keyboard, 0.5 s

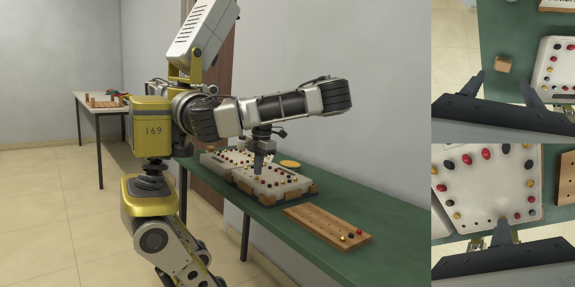R 166 350 933, 0 100 0, 52 0 -85, 0. L -4 320 1404, 0 100 0, 35 0 -94, 76. Base. Camera 429, 1 27 96, 100 -5 0

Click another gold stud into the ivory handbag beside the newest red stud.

R> f15
